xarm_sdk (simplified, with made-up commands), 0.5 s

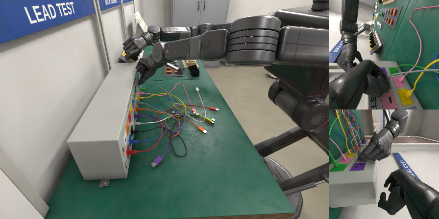R 734 -198 173, 80 29 -52, -9 92 38, 6, tips 17 31 106, 18 62 108, 6 43 74, -10 40 66, -21 39 59. L 658 -101 100, 61 -3 -79, -2 100 -6, 5, tips 14 -33 124, 16 -61 126, 6 -45 63, -10 -44 56, -22 -42 50. Base. Camera 572 622 431, -2 -83 -56, -100 4 -2
right.set_servo_cartesian([734.2, -197.9, 173.0, 144.3, 50.0, 156.5])
right.set_gripper_position(56)
right.move_thumb(17.2, 31.5, 106.4)
right.move_index(17.8, 62.4, 107.8)
right.move_middle(6.0, 43.3, 73.9)
right.move_ring(-9.6, 40.2, 66.2)
right.move_little(-21.4, 38.7, 59.3)
left.set_servo_cartesian([658.0, -101.0, 99.6, -176.0, 37.7, -176.6])
left.set_gripper_position(48)
left.move_thumb(14.3, -32.6, 124.4)
left.move_index(16.4, -60.6, 125.9)
left.move_middle(6.2, -45.3, 62.9)
left.move_ring(-10.5, -43.7, 55.5)
left.move_little(-22.1, -41.8, 50.4)
base.move(0.0, 0.0, 0.0)

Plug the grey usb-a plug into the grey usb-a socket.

right.set_servo_cartesian([734.5, -197.9, 172.5, 144.3, 50.0, 156.5])
right.set_gripper_position(54)
right.move_thumb(17.4, 30.9, 106.5)
right.move_index(17.9, 62.5, 107.5)
right.move_middle(5.7, 43.3, 73.5)
right.move_ring(-9.6, 40.3, 66.3)
right.move_little(-20.9, 38.8, 58.9)
left.set_servo_cartesian([659.7, -100.2, 99.4, -176.0, 37.8, -176.6])
left.set_gripper_position(114)
left.move_thumb(12.1, -27.4, 124.0)
left.move_index(16.4, -63.6, 125.8)
left.move_middle(6.1, -45.2, 63.0)
left.move_ring(-10.6, -43.8, 55.4)
left.move_little(-22.3, -41.6, 50.6)
base.move(-0.2, 0.0, 0.0)
